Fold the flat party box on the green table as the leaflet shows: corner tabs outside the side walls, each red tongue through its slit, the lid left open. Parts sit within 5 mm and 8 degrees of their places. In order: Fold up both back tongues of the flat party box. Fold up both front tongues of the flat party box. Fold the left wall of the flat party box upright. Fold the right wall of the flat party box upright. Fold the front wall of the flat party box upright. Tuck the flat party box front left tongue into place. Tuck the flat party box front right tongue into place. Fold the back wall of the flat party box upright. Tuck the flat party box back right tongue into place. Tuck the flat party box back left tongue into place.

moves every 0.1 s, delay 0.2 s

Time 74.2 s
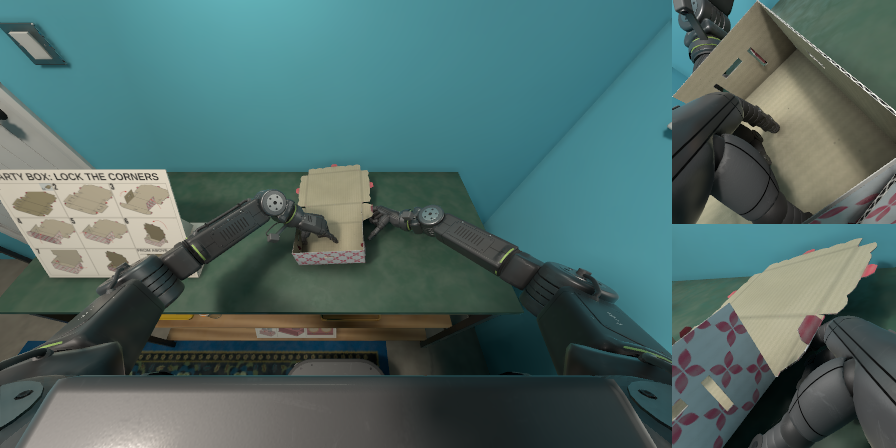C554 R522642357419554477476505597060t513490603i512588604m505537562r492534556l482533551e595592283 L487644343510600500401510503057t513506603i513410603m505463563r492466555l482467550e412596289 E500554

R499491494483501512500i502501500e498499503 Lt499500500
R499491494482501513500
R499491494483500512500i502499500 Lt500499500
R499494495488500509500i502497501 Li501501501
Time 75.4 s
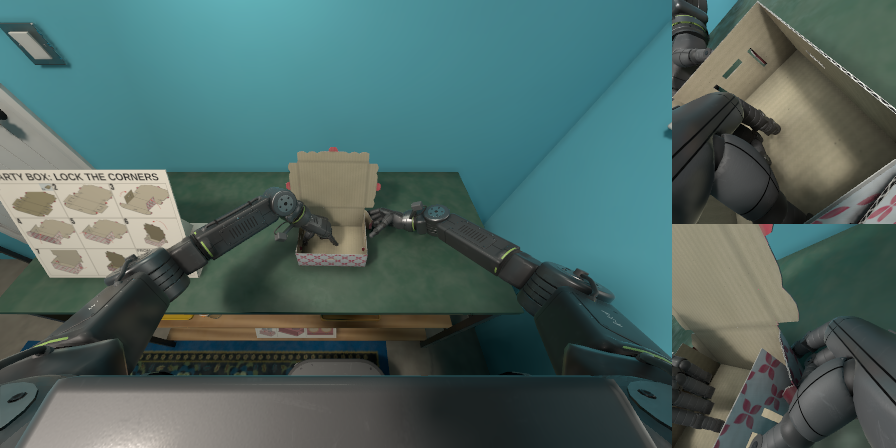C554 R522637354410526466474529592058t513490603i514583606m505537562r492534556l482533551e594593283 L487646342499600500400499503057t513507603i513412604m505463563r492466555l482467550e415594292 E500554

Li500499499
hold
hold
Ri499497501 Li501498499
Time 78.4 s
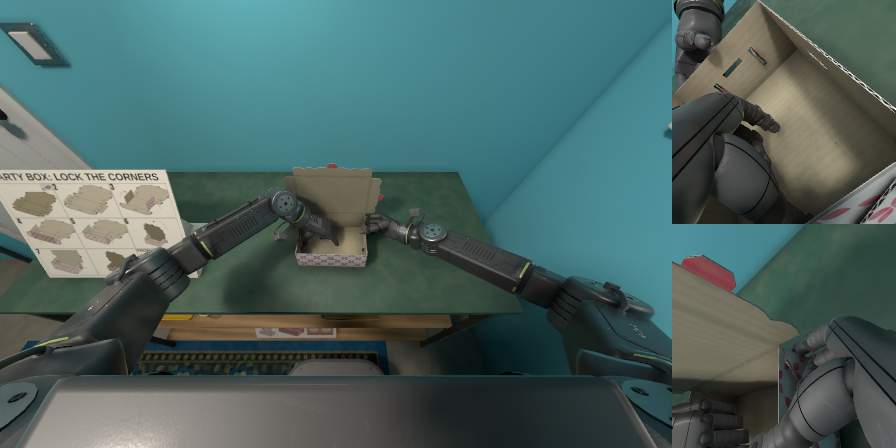C554 R517633351400510502506547588058t513489603i514582605m505537562r492534556l482533551e603590276 L487646342499600500400499504057t513507603i513411603m505463563r492466555l482467550e414594292 E500554

Li500507502
Li499507502
R496500499500501500500i499495501m500499501 Li499507501
Ri499495501
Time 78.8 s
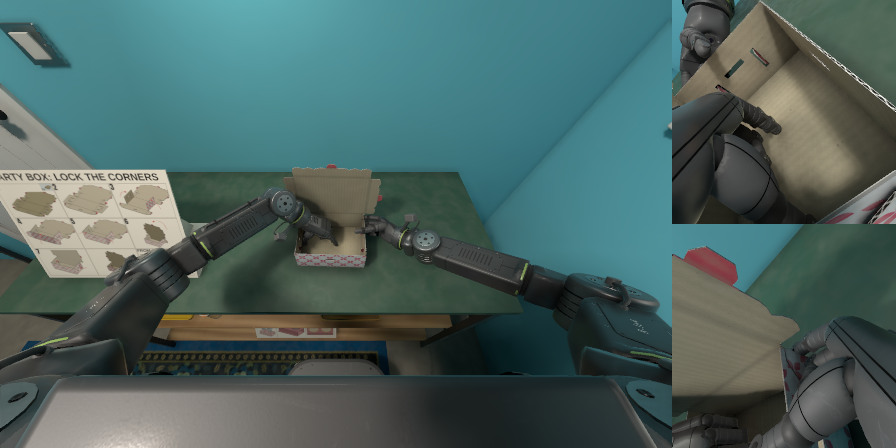C554 R516633351401509512515547587057t513489603i514581606m505537562r492534556l482533551e603589277 L487646342500600500400500504057t513508603i514413604m505463563r492466555l482467550e414594292 E500554

Rm500499502
Ri499495501m500500502 Li499508502
Li499509502
Li499510503
Li499511502
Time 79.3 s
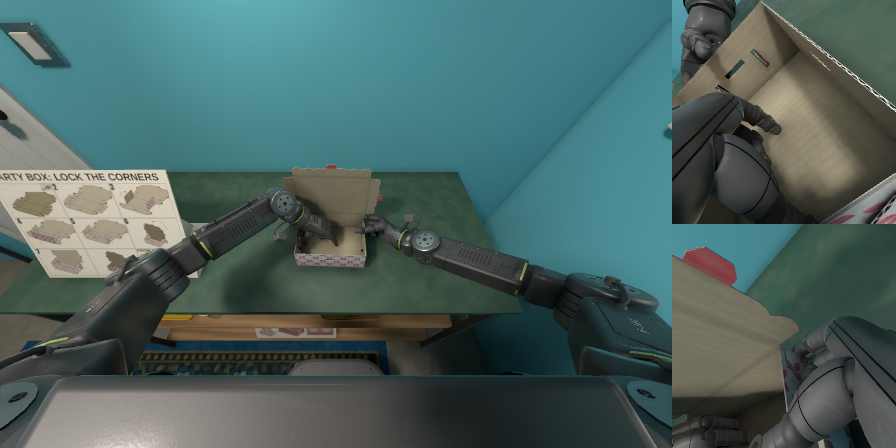C554 R516633351401509513516547587056t513489603i513581606m505536562r492534556l482533551e603589277 L487646342500600500400500504057t513508603i513413604m505463563r492466555l482467550e414594292 E500554

Ri499494501m500501502
hold
Li498511502
hold
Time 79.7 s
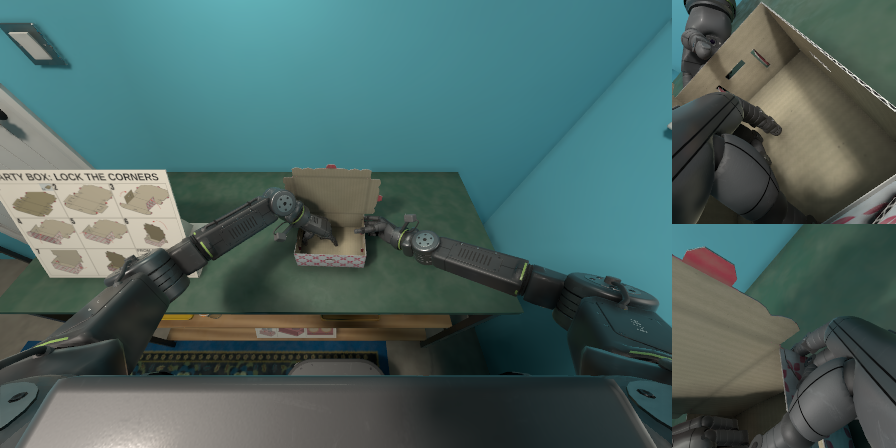C554 R516633351401509513516547587056t513489603i513581606m505536562r492534556l482533551e603589277 L487646342500600500400500504057t513508603i513414604m505463563r492466555l482467550e414594292 E500554

hold
Lt501498500
Rm499501501
hold
Rm500502502
hold
Rm500501502
Rt500505501i499490502
R504500501501495499500 Lt502498500
R512500502502489498500
R522500503503483497500e500509490
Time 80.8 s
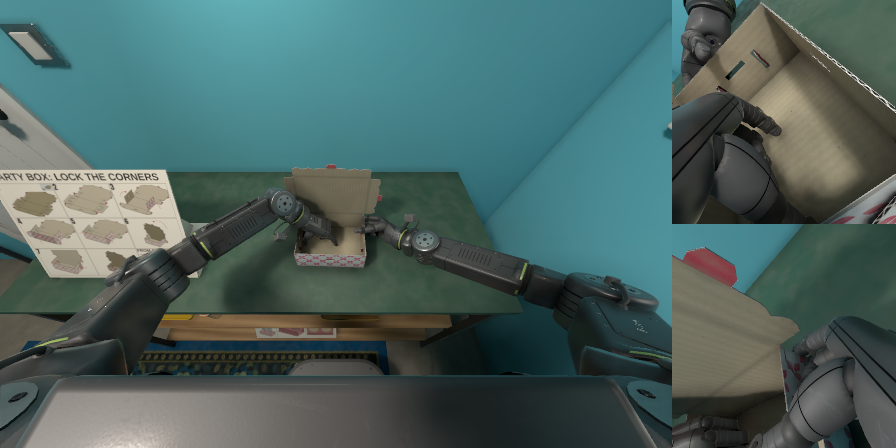C554 R516633352401509513516547587054t513492604i513581606m505537563r492534556l482533551e603589277 L487646342500600500400500504057t513508602i513414604m505463563r492466555l482467550e414594292 E500554

R529500502504479497500i500494501m500499499e500506494
R533500501504477497500i500497500 L499502499
R533499501504476498500i499500500 L499497499500500501500
R530498501505477496500i500506499 L499483499i500510502
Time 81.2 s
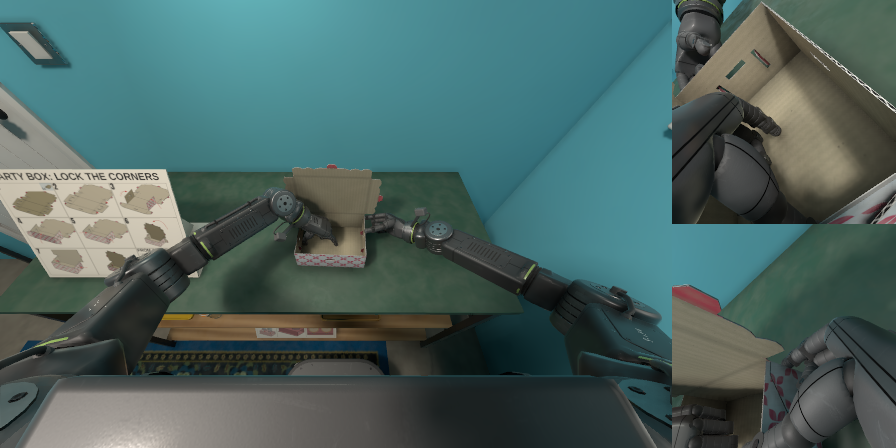C554 R525633352401513490496544590048t513494604i513574607m505537563r492534556l482533551e603591275 L488645342500600500400500504056t514508602i512414604m505463563r492466555l482467550e414594292 E500554

R526497500507478494500i500510498 L499467499t499502501
R518494496509481490500 L499452498500500500500t498504501i501496500
R510493492511485487500i500506498 L498446498i501489498
R504490487513487485500 L494457498499499499500i501489497e490482507
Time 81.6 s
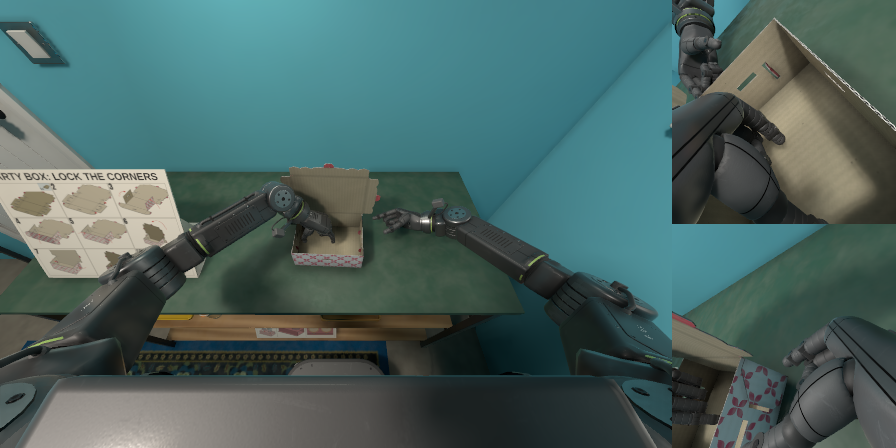C554 R534632350408520466476538589051t513494604i512580606m505536563r492534556l482533551e602589277 L487637342500600500400500504054t514509603i512422606m505463563r492466555l482467550e412591292 E500554

R502488483514488484500 L487473500498498499500e487483504
R500487479515488484500 L474488501495495499500e480483498
R499486476515488484500 L462495502492491498500e475486491
R499486476515488484500 L451498502490488496500e471490484
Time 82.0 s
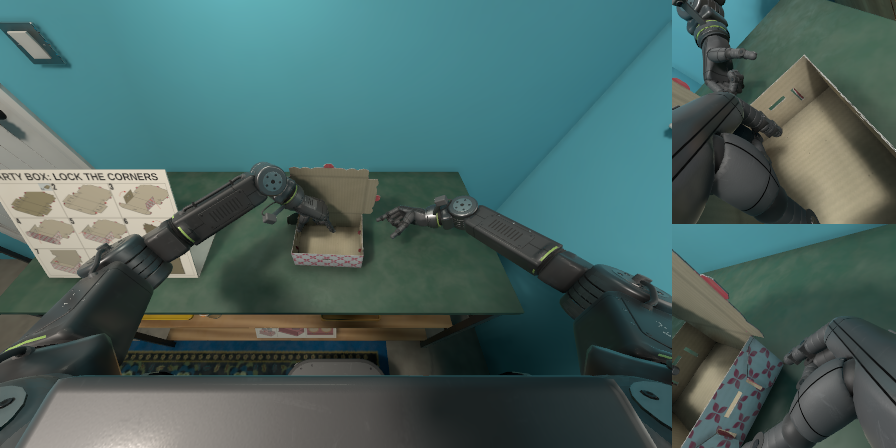C554 R536629345419542459469529590052t513494604i512581606m505536563r492534556l482533551e607583277 L484625342501600498400501502059t513511603i513415605m505463563r492466555l482467550e407585294 E500554

R498485477515488484500 L445499502489485495500
R498487480515488485500 L445500501490483495500
R498489483515488485500 L448500502491482495500
R495491489515488485500 L458501502493480496500
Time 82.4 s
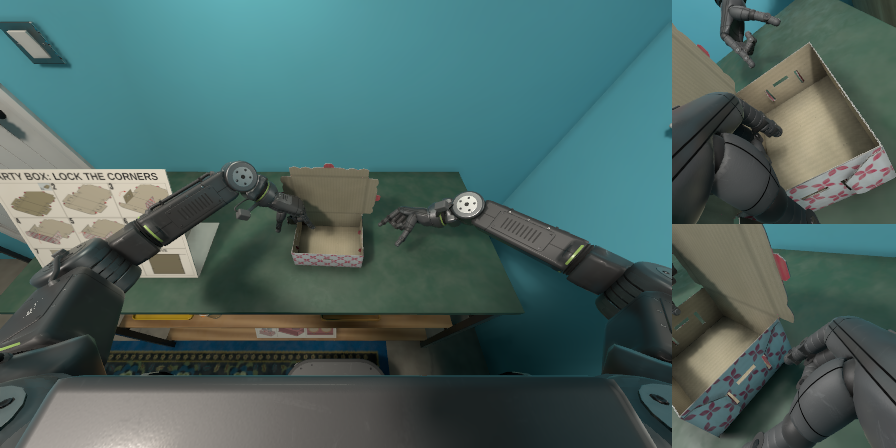C554 R536626338435564458461520590052t513494604i513581606m505536563r492534556l482533551e613575274 L467625343507599487401505485059t513511603i513415605m505463563r492466555l482467550e397582287 E500554

R490492494515488485500 L469502502496479496500
R483495498515489486500 L478505504498478496500
R475496500515491487500e490495518 L483507506499477496500
R468496501515492487500 L486510508499476496500
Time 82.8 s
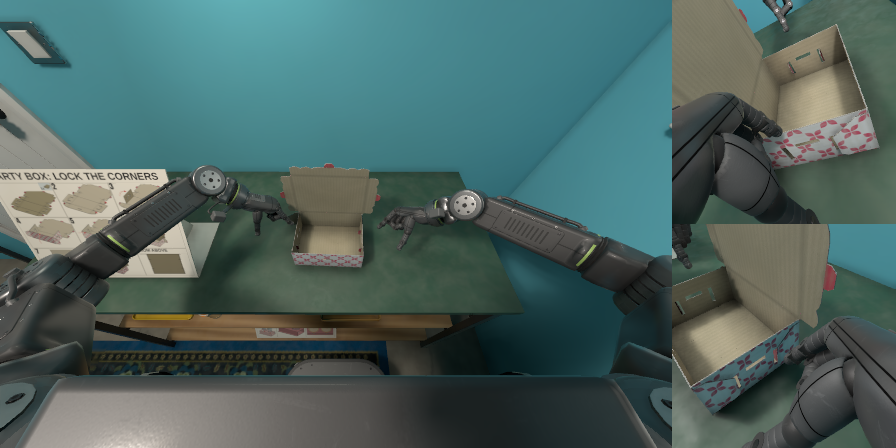C554 R534624335454581463452512587052t513494604i513581606m505536563r492534556l482533551e614572276 L455625344516597483408509461059t513511603i513415605m505463563r492466555l482467550e390581280 E500554

R462496502515493488500 L488512510499475496500
R456496502515492488500 L490514512500476496500
R451497502516491487500 L492516513500477496500
R452498502516490486500 L494517514500482497500
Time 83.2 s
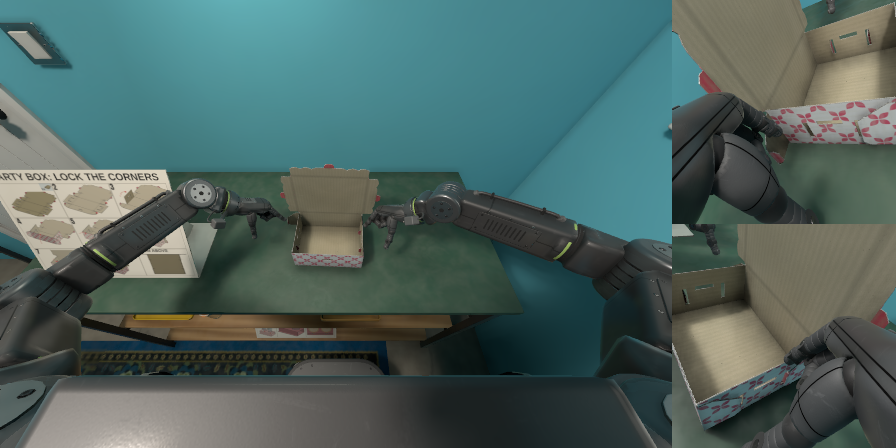C554 R524624336468591473446505584052t513494604i513581606m505536563r492534556l482533551e610572281 L451629347524596487421511439059t513511603i513415605m505463563r492466555l482467550e387582275 E500554

R454499502516489486500 L497518514500489498500
R459503501516487486500 L501518513
R463509500515486486500 L505517512
R472516500511489489500 L507514510501499500500
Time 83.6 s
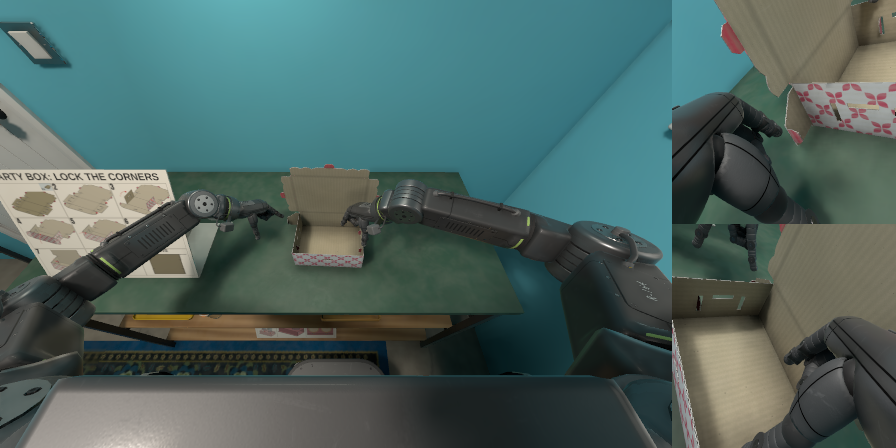C554 R507624338488599490435500576052t513494604i513581606m505536563r492534556l482533551e596575294 L450636353529595491435513425059t513511603i513415605m505463563r492466555l482467550e389585274 E500554

R482522500507492492500e478508511 L509511506
R491532499504496496500e486512503 L512507502
R497541498 L514504499
R500541498 L513502499
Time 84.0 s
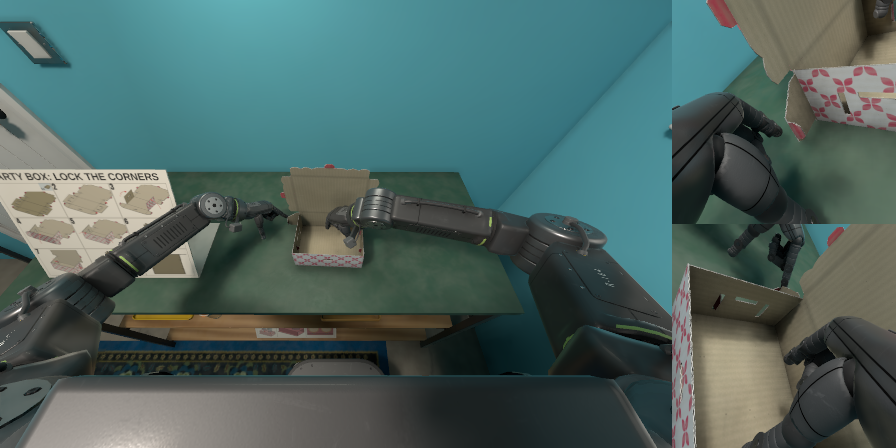C554 R500630339499600498427501568052t513494604i513581606m505536563r492534556l482533551e589578298 L452640355530595492435514425059t513511603i513415605m505463563r492466555l482467550e392587276 E500554

R501536498 L510501498
R500526499 L506500499
R500518499
R501511499
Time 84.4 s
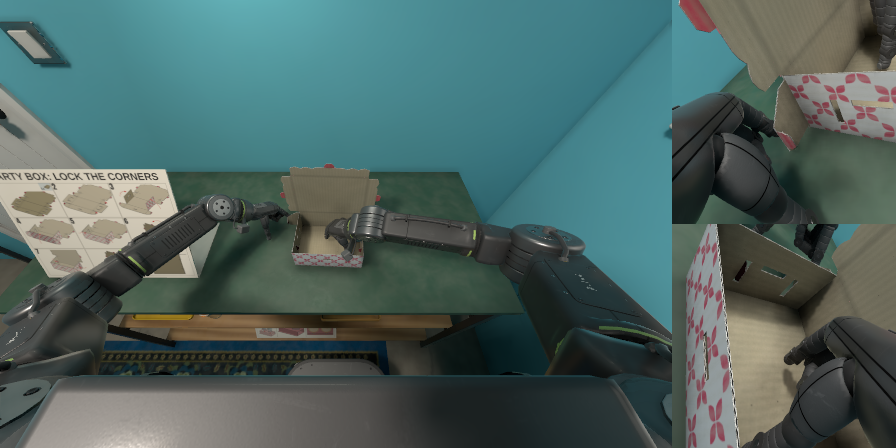C554 R499644339500600500426500568052t513494604i513581606m505536563r492534556l482533551e585584297 L456641355530595492436514425059t513511603i513415605m505463563r492466555l482467550e394589277 E500554

R501506499i500504499
R502506499 L501500499
Ri500505499
hold
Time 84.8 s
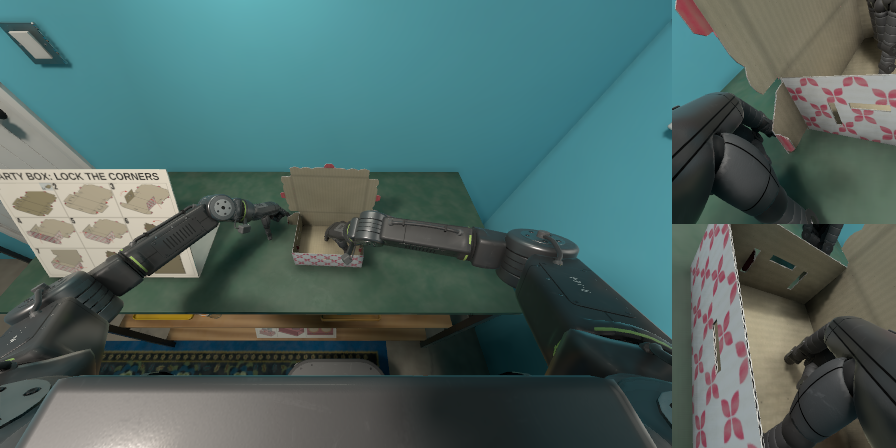C554 R499645339500600500426500568052t512494604i512582606m505536563r492534556l482533551e585585297 L456641356530595493436514425059t513511603i513415605m505463563r492466555l482467550e394589278 E500554

hold
Ri501505498
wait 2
R501506499
L501499500
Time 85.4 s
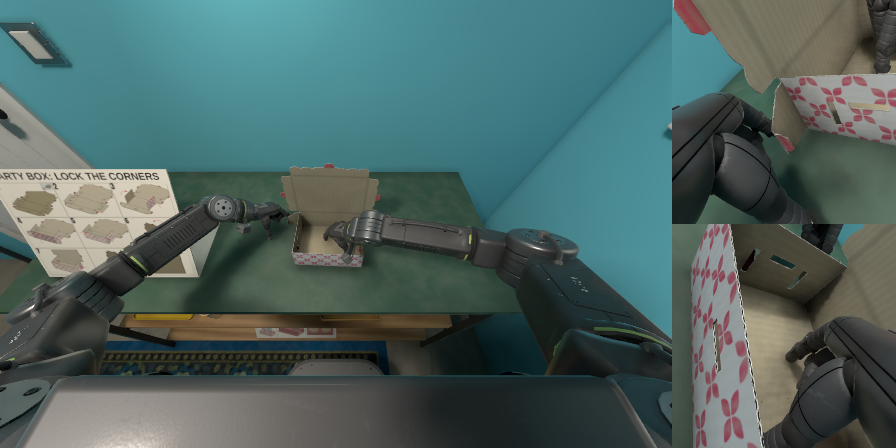C554 R499645339500600500426500568055t513494604i513586604m505536563r492534556l482533551e585585297 L456641356530595492436514425059t513511603i513415605m505463563r492466555l482467550e394589278 E500554

Ri500501500
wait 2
Rt500501501i500500501
Rt500502501
hold
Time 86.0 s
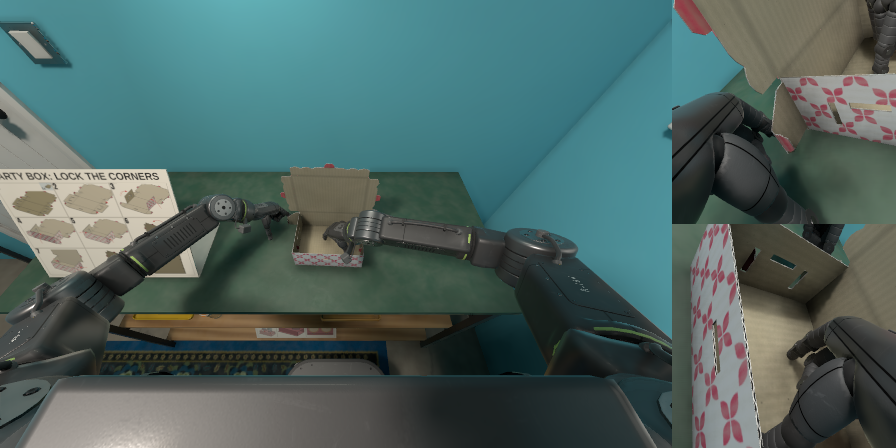C554 R499645339500600500426500568055t512494604i513586604m505536563r492534556l482533551e585585297 L456641356530595493436514425059t513511603i513415605m505463563r492466555l482467550e394589278 E500554

Ri501499500 L500500498
L497500493
L495500488500501500500
L497499482
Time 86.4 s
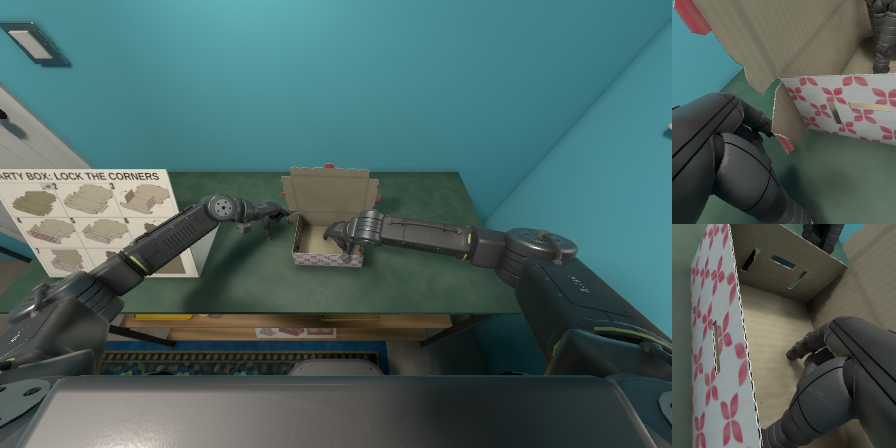C554 R499645339500600500426500568055t513494605i513586604m505536563r492534556l482533551e585585297 L456641355530595493436514425059t513511603i513415605m505463563r492466555l482467550e394589277 E500554

Ri500498501 L502499479
L507500479i500496499
L511500482i500495498
Ri501497501 L513500486
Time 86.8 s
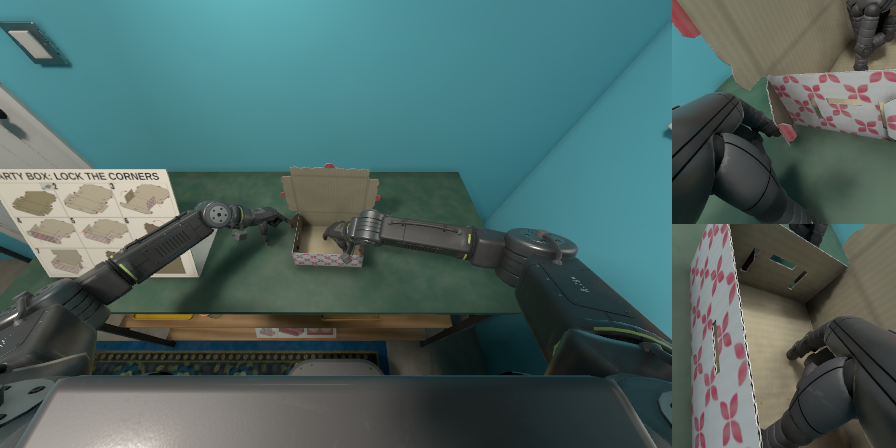C554 R499645339500600500426500568055t512494605i512586605m505536563r492534556l482533551e585585297 L456641349530595493435514425059t513511603i513414605m505463563r492466555l482467550e390588273 E500554

L514499489i500496499
L513499493
L510499496i500496499
Ri501497501
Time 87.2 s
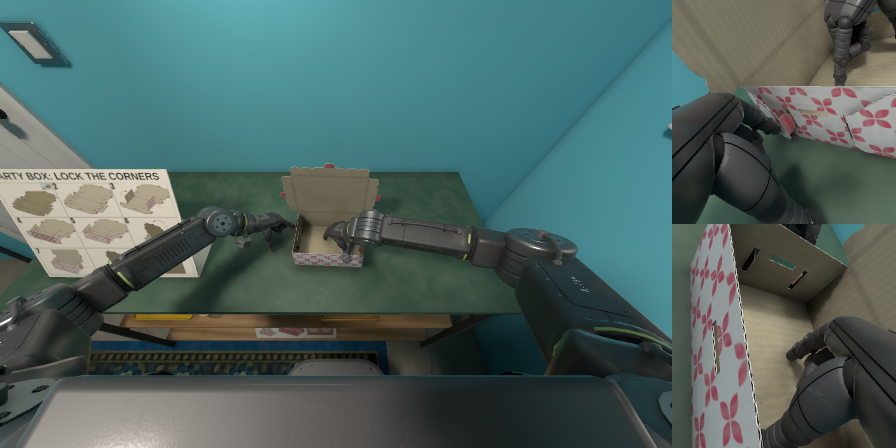C554 R499645339500600500426500568055t513494604i513585605m505536563r492534556l482533551e585585297 L460641345529595492435514425061t513511603i513411604m505463563r492466555l482467550e390588272 E500554

hold
Ri501497501 Li503497499
Rt501503501i501497501
Li504496499
R502505498t501501500i501498500
R499500499t501498499i501502499 L495498500i505495499
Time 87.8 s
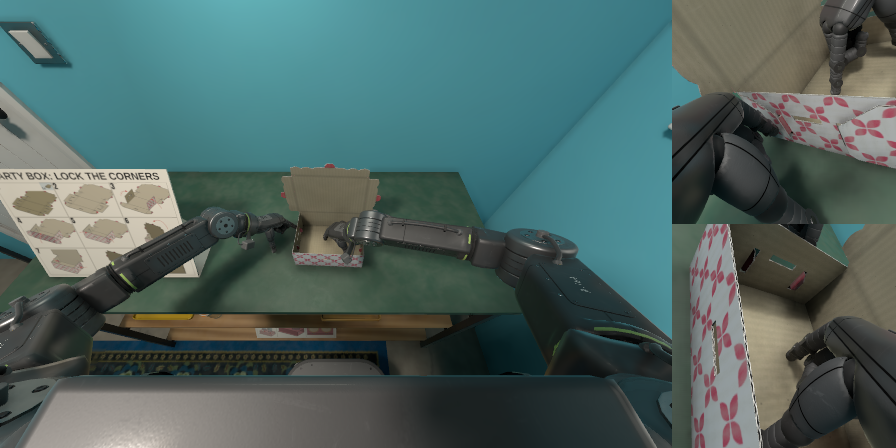C554 R499645339500600500427500568055t513494604i513585605m505536563r492534556l482533551e585585297 L461641344530595493435514425060t513511603i510412604m505463563r492466555l482467550e390588272 E500554

R496493499t501497499 L488496500
R496481499500501500500t501496498i501503499 L482491498500500501500i504497499
R497467498 L480485494501499502500i500501500
R500456498501500501500t499498500i499502500e508480507 L481479489502498503500i498503501
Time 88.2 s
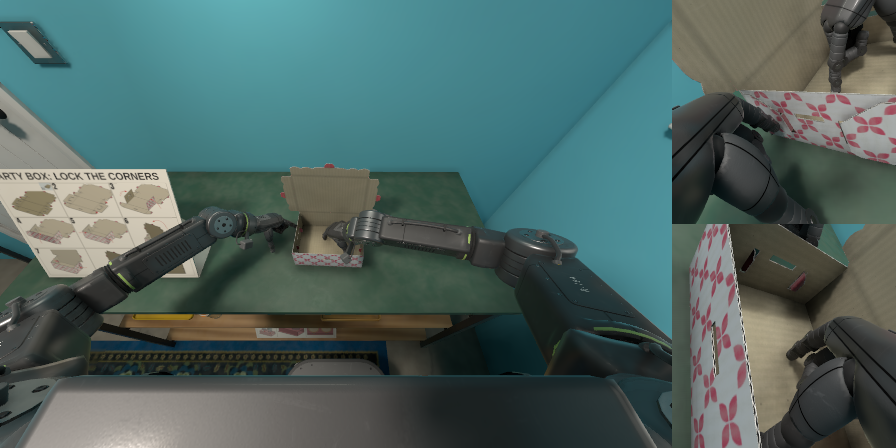C554 R498645339500600500427500568057t513492604i513586604m505536563r492534556l482533551e584585297 L458640344530595492435514425062t513511603i515408603m505463563r492466555l482467550e388587271 E500554

R502451497501500501500e510477507 L484476485503498503500i497502501
R505455497502500502500e511478505 L486477484503499503500
R506463496 L487479485502500503500
R516476494501501503500 L488480486502501502500
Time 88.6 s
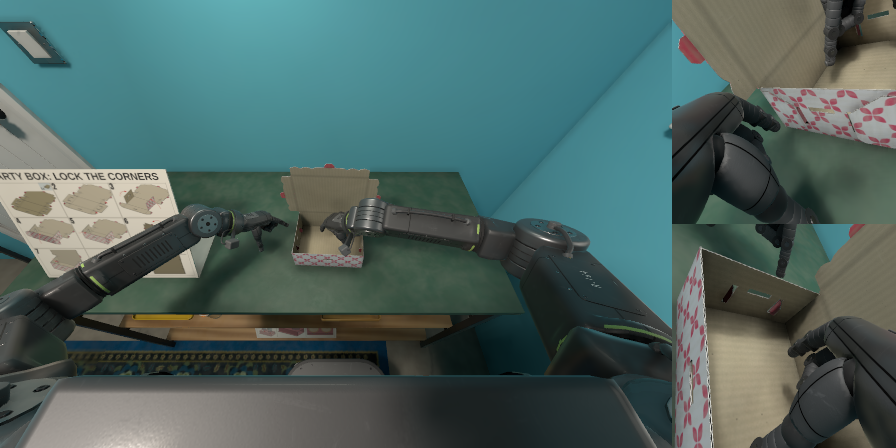C554 R498632339499600501427499568061t513489603i513589604m505536563r492534556l482533551e587580299 L453635342527596495436514424061t513511603i514410603m505463563r492466555l482467550e384582267 E500554

R527487491500502504500 L490481487501502502500
R544495488500504506500 L491482487501503502500
R558498486499506508500 L492483488501503502500
R568499484498507509500 L494486490
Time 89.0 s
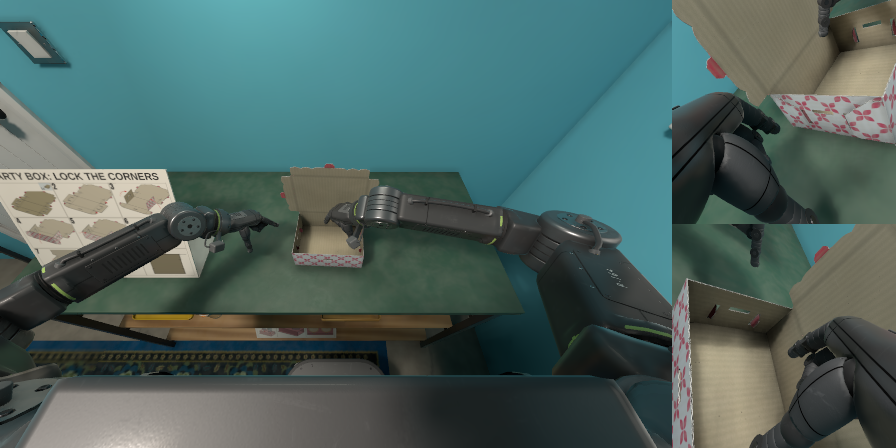C554 R502623337496600502428496569061t512489603i513589604m505536563r492534556l482533551e593575297 L448628337524597497435514425061t513511603i513411604m505463563r492466555l482467550e379576262 E500554

R572499483498507509500 L495489491501502501500
R570500484498507509500 L497493494
R566500485497507508500
R550500489498506507500
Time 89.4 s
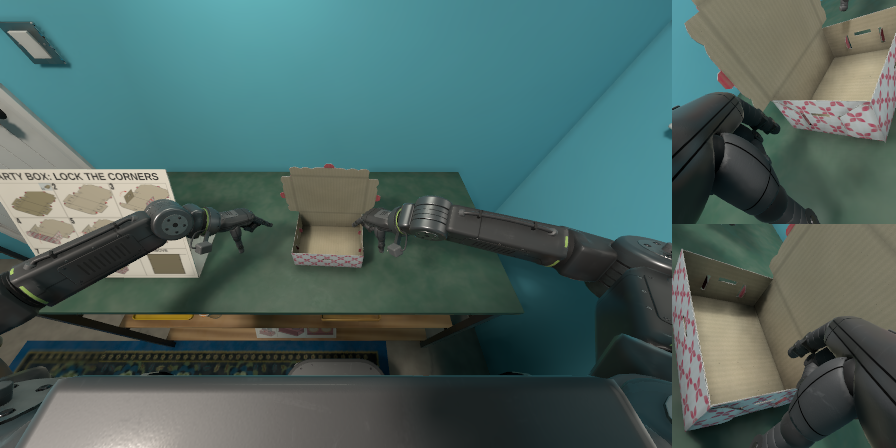C554 R523622332487599502434490574061t512489603i513589604m505536563r492534556l482533551e611571281 L445623334522597498433514427061t513511603i513411604m505463563r492466555l482467550e376571260 E500554

R531500493
R515500496499502502500
hold
hold
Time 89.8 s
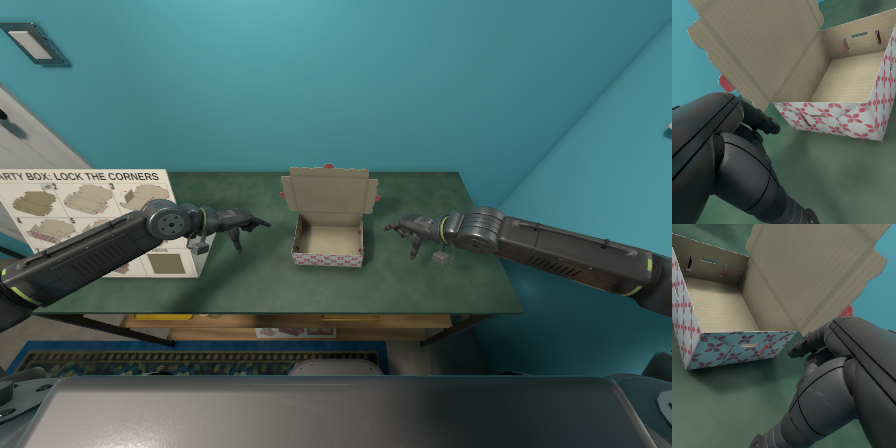C554 R541622328478598501440486579061t512489603i513589604m505536563r492534556l482533551e622563265 L445622333522597498433514427061t513511603i513411604m505463563r492466555l482467550e375570260 E500554

hold
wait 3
L499499499
hold
hold
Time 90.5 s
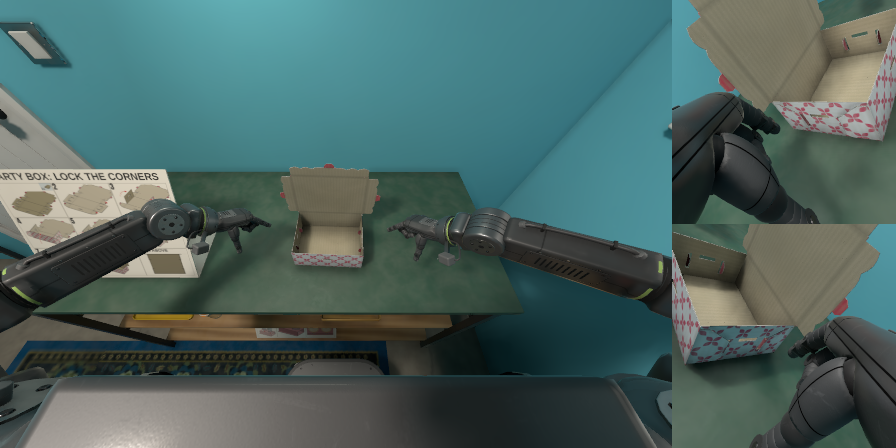C554 R542622328478598501441486579061t512489603i513589604m505536563r492534556l482533551e622563264 L445622333522597498433514427061t513511603i513411604m505463563r492466555l482467550e375570259 E500554

hold
hold
hold
hold
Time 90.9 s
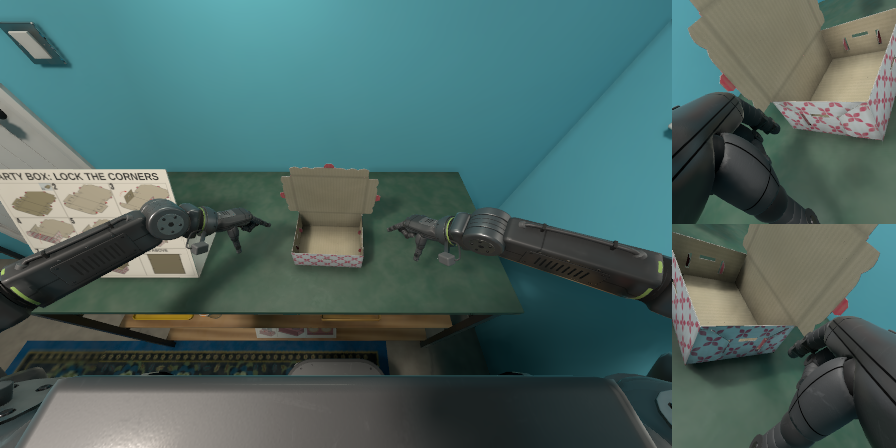C554 R542622328478598501441486579061t512489603i513589604m505536563r492534556l482533551e622563264 L445622333522597498433514427061t513511603i513411604m505463563r492466555l482467550e375570259 E500554

hold
hold
hold
hold
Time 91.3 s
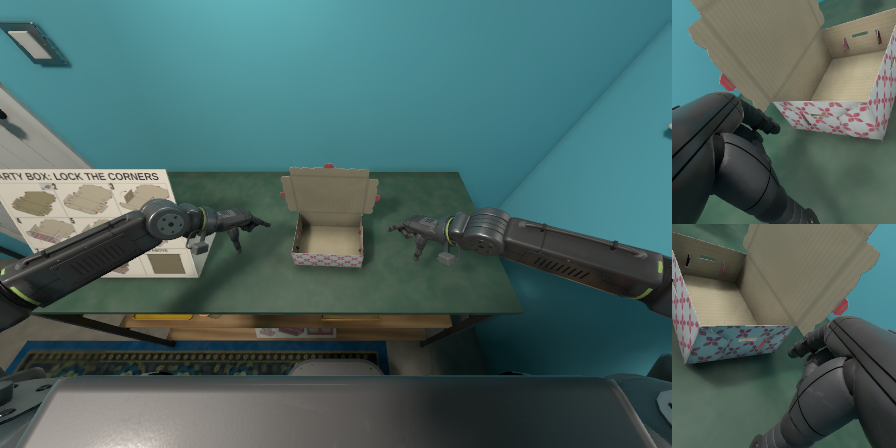C554 R542622328478598501441486579061t512489603i513589604m505536563r492534556l482533551e622563264 L445622333522597498433514427061t513511603i513411604m505463563r492466555l482467550e375570259 E500554

done
